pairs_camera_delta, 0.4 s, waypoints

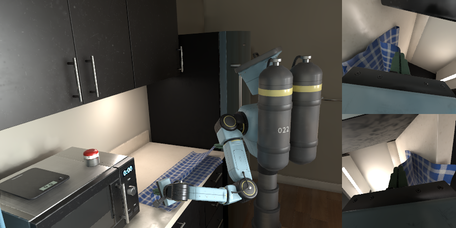R 300 211 1777, -80 10 59, 22 97 14, 2. L -73 371 1290, -53 22 82, -31 -95 6, 2. Camera 1678, -7 -96 -26

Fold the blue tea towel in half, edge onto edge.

R: position x=+43 y=+54 z=-6 rotation rx=-2.4 ry=-1.2 rz=-4.1 grip=-2 | L: position x=+50 y=+50 z=-14 rotation rx=-8.3 ry=+8.2 rz=-3.8 grip=-2
